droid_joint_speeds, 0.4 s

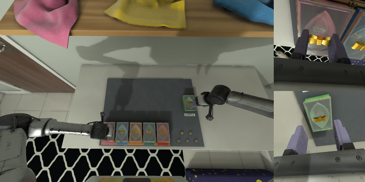R joints 85 70 -123 113 71 -56 -130, 386 -394 166, 0 0 -100, 1 100 0, 54. L joints 47 49 -110 128 33 -73 94, 222 192 73, 0 0 -100, 0 -100 0, 41. Torso joints 500. Base. Head 0 69. Camera 216 0 823, 36 0 -93, 0 -100 0

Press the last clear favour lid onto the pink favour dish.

[0.01, 0.01, 0.00, 0.00, 0.00, -0.01, -0.01, 0.43, -0.05, -0.04, 0.00, -0.10, -0.03, 0.06, -0.01, 0.62, -0.001, 0.000, 0.000, 0.000, 0.00, 0.00]
